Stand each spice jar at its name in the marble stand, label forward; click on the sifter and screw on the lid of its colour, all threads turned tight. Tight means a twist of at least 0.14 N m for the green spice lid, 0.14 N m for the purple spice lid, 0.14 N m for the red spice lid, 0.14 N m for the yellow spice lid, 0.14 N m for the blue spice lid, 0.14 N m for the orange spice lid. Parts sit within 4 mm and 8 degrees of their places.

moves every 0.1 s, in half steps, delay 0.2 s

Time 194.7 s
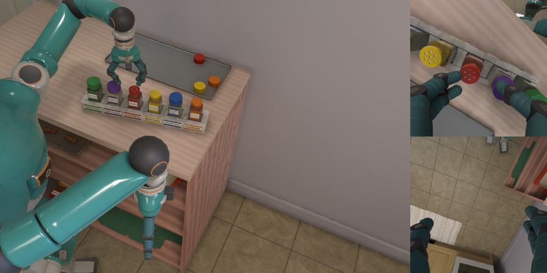C549 R490702357500600500500500600126t500425646i512574647m488574647e427667318 L455730502502600501403502478048t500533645i512468647m488468647e404697554

B554482515
B548484514
B539487512
B528490509
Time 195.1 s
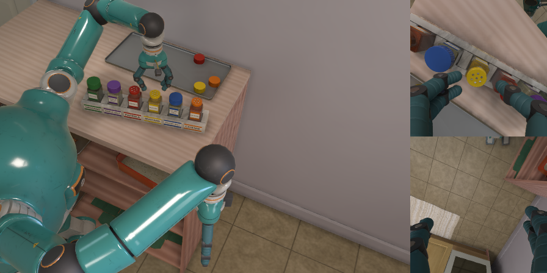C549 R519702355500600500495500600126t500425646i512574647m488574647e457666313 L476731498501600501404502473048t500533645i512468647m488468647e423697548

B516494505
hold
hold
L505492515500482500500t500502500i500498500m500498500 B500500500
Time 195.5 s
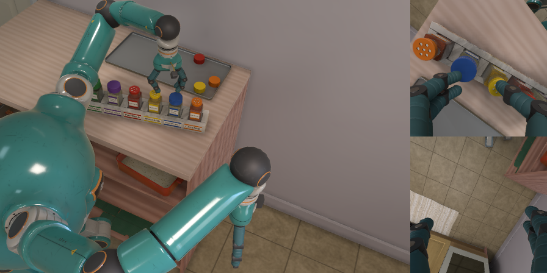C549 R531702355499600500493500600126t500425646i512574647m488574647e474666311 L486731497501600501404501471048t500533645i512468647m488468647e433697545

L519488529500460500500
L538496544500434500500
L545508561500412500500
L545518569500404500500
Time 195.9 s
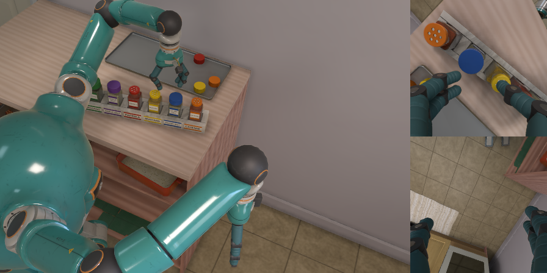C549 R530702356500600500493500600126t500425646i512574647m488574647e474666311 L488729502501600501413502451050t500535645i512467647m488467647e433697545

L546524570500402500500
L549526568500402500500
L549530568500400500500
L548536569501400499500
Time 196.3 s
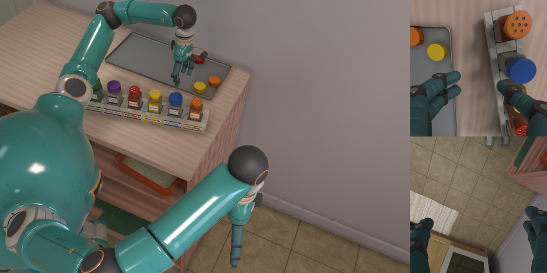C549 R530702356500600500493500600126t500425646i512574647m488574647e474666311 L498733517500600501469501405051t500535645i512467647m488466647e433698545

L546542568501402499500
L543556562501410499500e518512498
L537566554503424500500
L524558533501452499500
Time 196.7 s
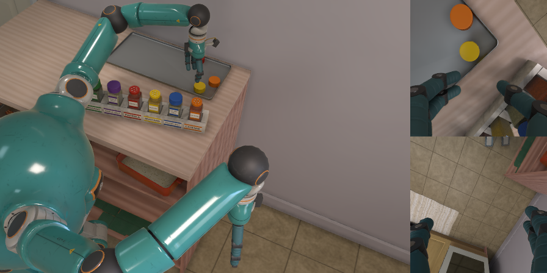C549 R530702356500600500493500600126t500425646i512574647m488574647e474667311 L508742532500600500542500409051t500535645i512467647m488466647e437702545

L510546515500478500500
L503524503
hold
L500500500501500499500
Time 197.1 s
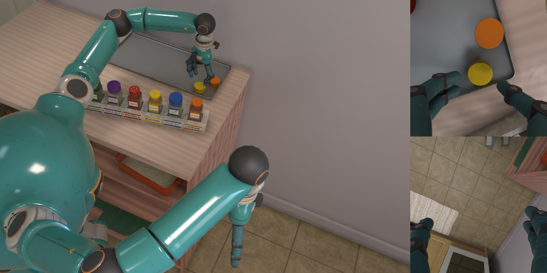C549 R530702356500600500493500600126t500425646i512574647m488574647e474666311 L513753538499600500568501427051t500535645i512467647m488466647e440705545

hold
hold
hold
L501510499
L503522497
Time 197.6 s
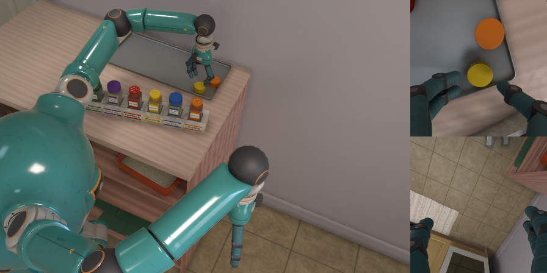C549 R530702356500600500493500600126t500425646i512574647m488574647e474666311 L513754538500600501568501427051t500535645i512467647m488466647e440705545

L504532496499502499500
L503534497
L501530499
L500522500
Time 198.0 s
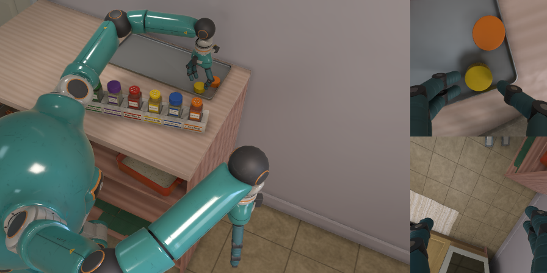C549 R530702356500600500493500600126t500425646i512574647m488574647e474666311 L513758537500600501568500426051t500535645i512467647m488466647e440706545

L500512500
hold
hold
hold
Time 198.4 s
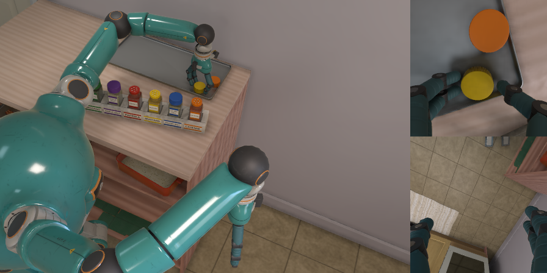C549 R530702356500600500493500600126t500425646i512574647m488574647e474666311 L514763537500600501567500426051t500535645i512467647m488466647e439707545

Lt500495500i500505500m500505500
hold
Li500505500m500505500
Lt500495500i500505500m500505500
Lt500495500i500505500m500505500
Lt500499500i500506500m500505500
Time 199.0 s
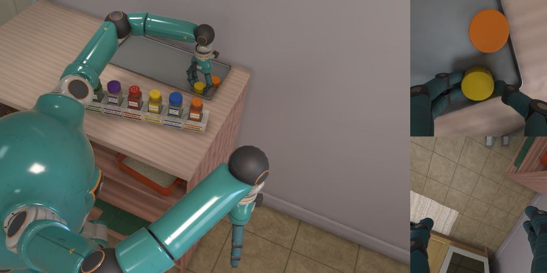C549 R530702356500600500493500600126t500425646i512574647m488574647e474666311 L514763537500600501568500426042t500530645i512471647m488471647e439707545

Lt500497499i500503499m500503499
Lt500489497i500508498m500508498
Lt500481494i500512496m500512496
Lt500479493i500514495m500514495
Li500516495m500515495
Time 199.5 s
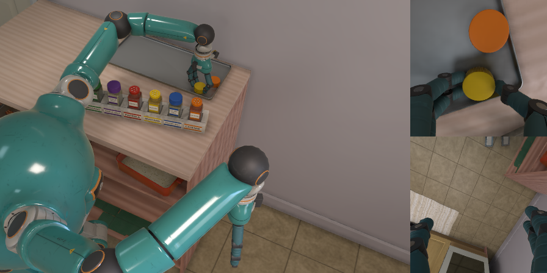C549 R530702356500600500493500600126t500425646i512574647m488574647e474666311 L514763537500600501568500426038t500529645i512474647m488474647e439707545

Lm500515496
hold
hold
L497478497500494500500
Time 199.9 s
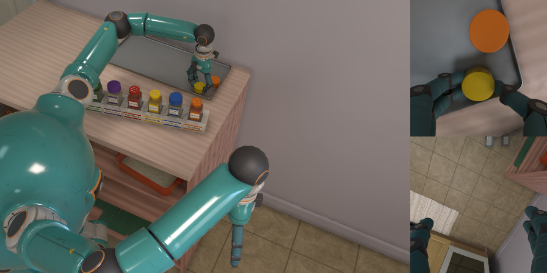C549 R530702356500600500493500600126t500425646i512574647m488574647e474666311 L514763537500600501568500426036t500527645i512474646m488475646e439707545

L493454493500484500500
L479434481500458500500
L465426467499430501500
L456434459499410501500
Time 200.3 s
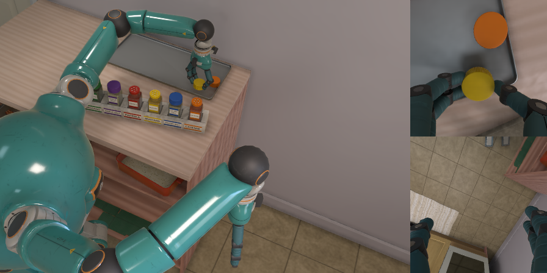C549 R530702356500600500493500600126t500425646i512574647m488574647e474666311 L512756536500600501575500433036t500527645i512474646m488475646e439706545

L453446456500402500500
L452456455500398500500
L450464454499396501500
L450470454499396501500
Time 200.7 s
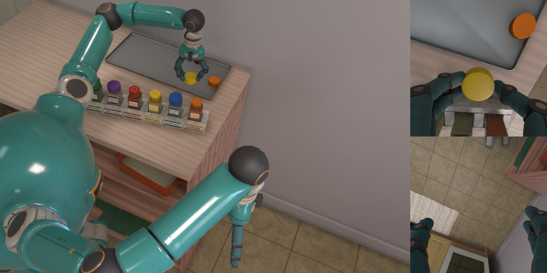C549 R530702356500600500493500600126t500425646i512574647m488574647e474666311 L503742527501600501600499495036t500527645i512474646m488475646e433700545

L452472455499396501500
L452472455499396501500
L450474454497396500500
L450476454497396500500
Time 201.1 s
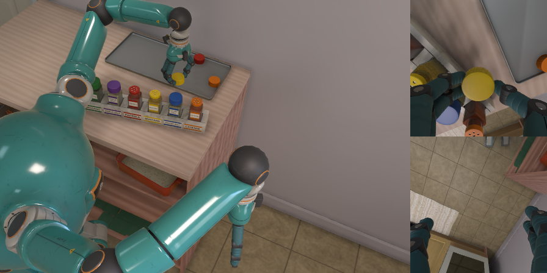C549 R530702356500600500493500600126t500425646i512574647m488574647e474666311 L492735517501600502574498568036t500527645i512474646m488475646e426696545

L452478455499396501500
L452484455499398501500
L455492458499404501500
L465504467499424501500
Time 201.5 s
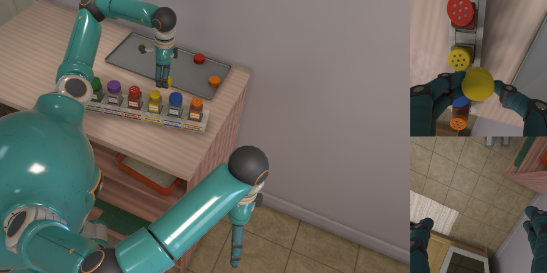C549 R530702356500600500493500600126t500425646i512574647m488574647e474666311 L481730506501600502504498600036t500527645i512474646m488475646e421693545

L478514480500450500500e493502502
L490512490500476500500e499504501
L498504496499492501500
hold
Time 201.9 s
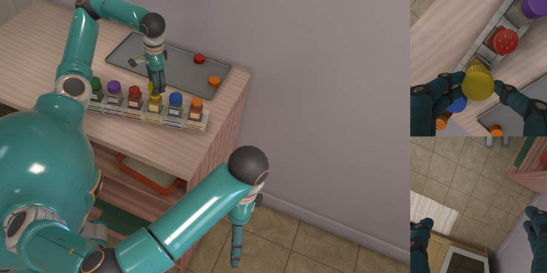C549 R530702356500600500493500600126t500425646i512574647m488574647e474666311 L474732500501600502457499590036t500527645i512474646m488475646e418691545

hold
hold
L501502501500492500500
L501506501500482500500
L503512503500476500500
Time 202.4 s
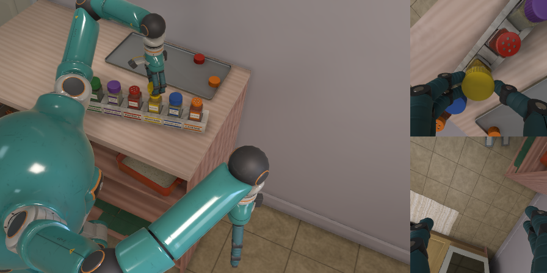C549 R530702356500600500493500600126t500425646i512574647m488574647e474666311 L474732500500600501455499589036t500527645i512474646m488475646e418692545

L503518503500476500500
L501522501499486499500
L500524500
L500520500
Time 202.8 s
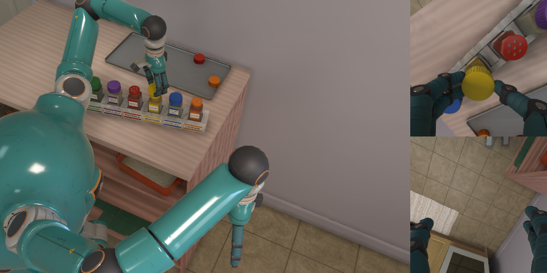C549 R530702356500600500493500600126t500425646i512574647m488574647e474666311 L475734500500600501441499581036t500527645i512474646m488475646e418692545

L500514500
hold
hold
L500502500501528501500
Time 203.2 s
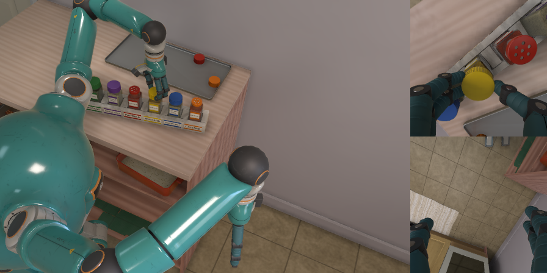C549 R530702356500600500493500600126t500425646i512574647m488574647e474666311 L475739500501600501440500580036t500527645i512474646m488475646e416691545

L500502500500558500500
L500504500500582500500
L500504500500600500500
L500502500500610500500
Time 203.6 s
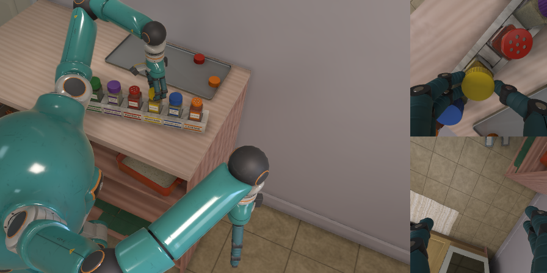C549 R530702355500600500493500600126t500425646i512574647m488574647e474666311 L475739500500600501458499591036t500527645i512474646m488475646e416691545

L500504500500612500500
L500504500500610500500
L500502500500610500500
L500504500500612500500
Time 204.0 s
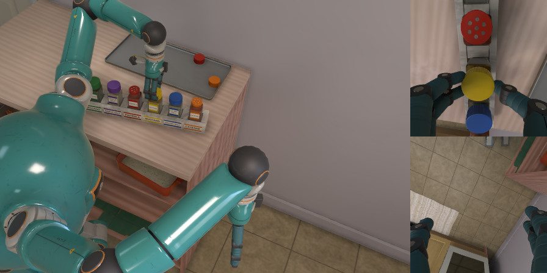C549 R530702355500600500493500600126t500425646i512574647m488574647e474666311 L475739500500600501535499594036t500527645i512474646m488475646e416691545

L500504500501610499500
L500504500501610499500
L500504500500610500500
L500504500501612501500
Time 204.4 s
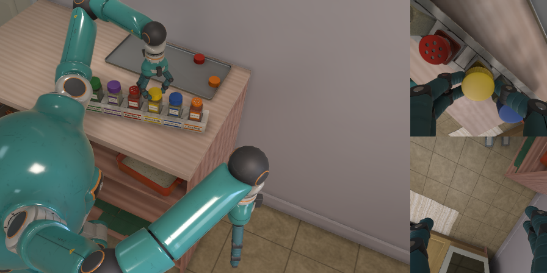C549 R530702355500600500493500600126t500425646i512574647m488574647e474666311 L475739500500600501593499537036t500527645i512474646m488475646e416691545

L500504500500610500500
L501504501500610500500
L501504501500610500500e503506503
L501504501500610500500
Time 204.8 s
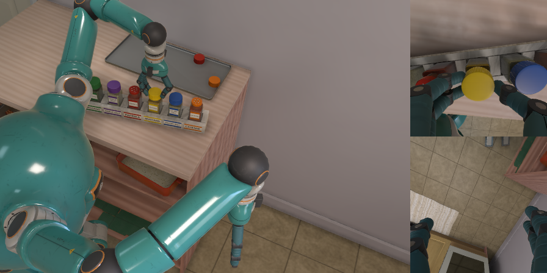C549 R530702355500600500493500600126t500425646i512574647m488574647e474666311 L475739500500600501590501456036t500527645i512474646m488475646e417691545

L501504501500610500500
L501504501500612500500
L501504501500610500500
L501504501500608500500
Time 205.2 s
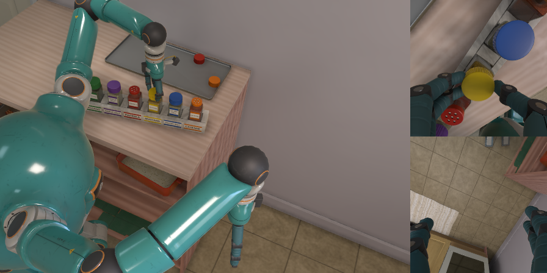C549 R530702355500600500493500600126t500425646i512574647m488574647e474666311 L475739500500600501528501404036t500527645i512474646m488475646e417692545

L501504501499610499500
L501504501499610499500
L501504501500610500500
L501504501500610500500
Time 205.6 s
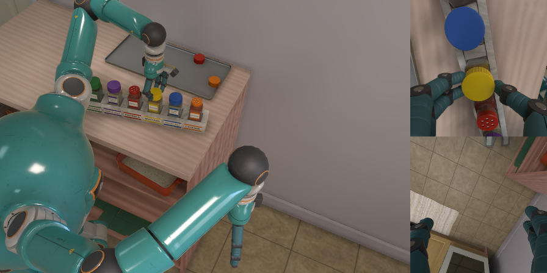C549 R530702355500600500493500600126t500425646i512574647m488574647e474666311 L475739500500600501448501415036t500527645i512474646m488475646e416692545

L501504501500610500500
L503504500500610500500
L503504500500608500500e506508503
L500504500500592500500
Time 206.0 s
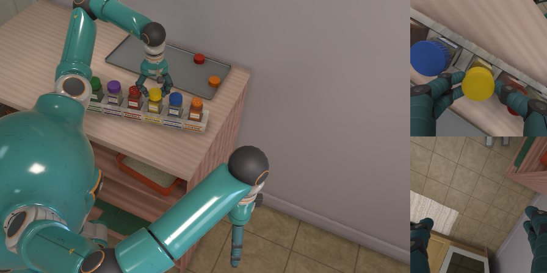C549 R530702355500600500493500600126t500425646i512574647m488574647e474666311 L475740500500600501402501481036t500527645i512474646m488475646e416692545

L500504500500572500500
L501504499500540500500
hold
hold
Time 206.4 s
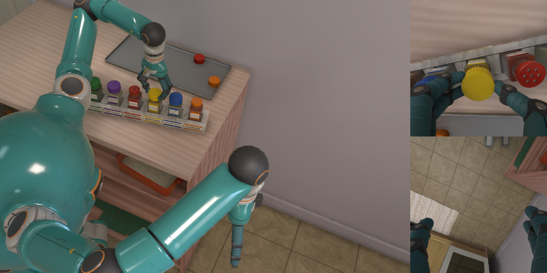C549 R530702356500600500493500600126t500425646i512574647m488574647e474667311 L475740500501600501412500547036t500527645i512474646m488475646e416692545

L500500500
hold
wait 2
L501502499500504500500t500483495i500513496m500512496
L501504499t500493499i500506499m500505499
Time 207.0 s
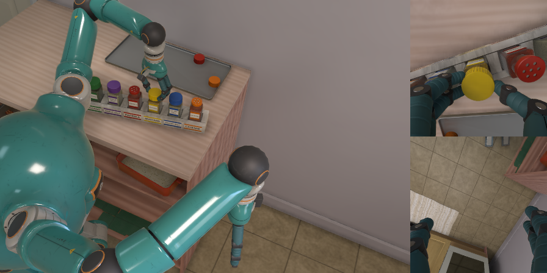C549 R530702356500600500493500600126t500425646i512574647m488574647e474667311 L475740500501600501415500552036t500527645i512474646m488475646e416692545

L500502500500480500500t500501500i500499500m500499500
L500502500500448500500t500502500i500498500m500498500
L500502500500418500500t500503500i500497500m500497500
L500502500500400500500t500503500i500496500m500496500
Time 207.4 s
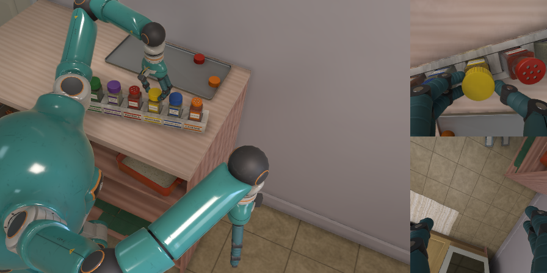C549 R530702356500600500493500600126t500425646i512574647m488574647e474667311 L475740500501600501410500543038t500529645i512473647m488474646e416692545

L500500500500392500500m500497500
L500500500500390500500i500497500m500497500
L500500500500390500500m500498500
L501500499500390500500m500498500
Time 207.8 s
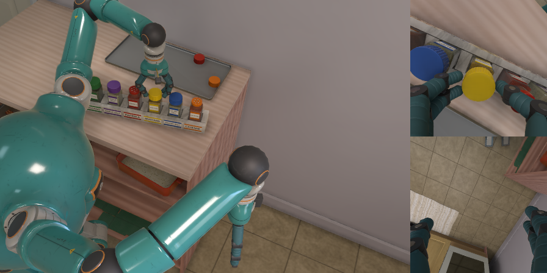C549 R530702356500600500493500600126t500425646i512574647m488574647e474667311 L475740500500600502405501470045t500532645i512470647m488470646e416692545

L501500499500390500500
L500500500500390500500t500501500
L500500500499392499500
L500500500500392500500
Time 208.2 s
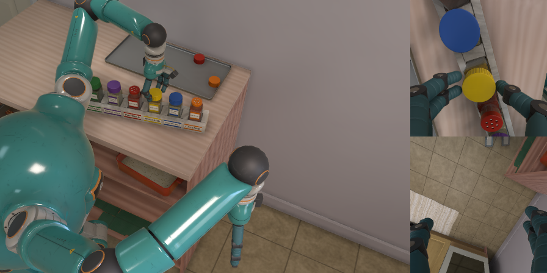C549 R530702356500600500493500600126t500425646i512574647m488574647e474667311 L475740500500600502459501409047t500532645i512468647m488468646e417692545

L500500500500392500500e504506501
L501500499500390500500
L501500499500392500500
L500500500500392500500
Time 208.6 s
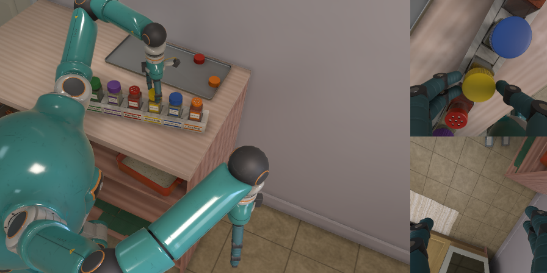C549 R530702356500600500493500600126t500425646i512574647m488574647e474667311 L475740500500600501539501408048t500533645i512468647m488468646e417692545

L500500500500390500500
L500500500500390500500
L501500501500392500500
L501500501500394500500
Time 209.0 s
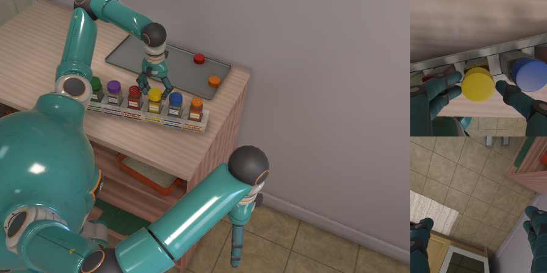C549 R530702356500600500493500600126t500425646i512574647m488574647e474667311 L475740500500600501594500467048t500533645i512468647m488468646e417692545

L500500500500408500500
L500500500500430500500
L500500500500462500500
L500500500500488500500
